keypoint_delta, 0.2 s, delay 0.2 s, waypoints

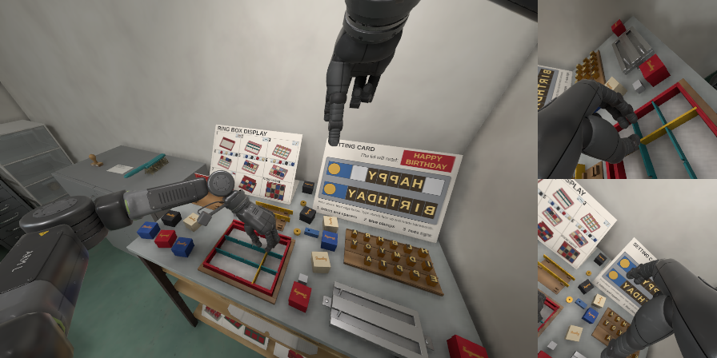R 108 103 303, 0 100 0, 25 0 97, 96, tips 15 -12 123, 24 105 124, 6 106 125, -10 40 66, -21 39 59. L -24 466 321, 11 99 -5, -91 12 39, 14, tips 15 -32 124, 23 -61 125, 7 -62 125, -10 -39 65, -21 -39 59. Base. Head 15 31. Camera 543, -1 58 82, 100 2 0

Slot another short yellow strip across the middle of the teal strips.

R500500501500500499500500499t500500500i499500500m500500500r500499501l500500500 L507482537490500496504501523t500499500i500501500m500501500r500499501l500499499 B500500500 E497500
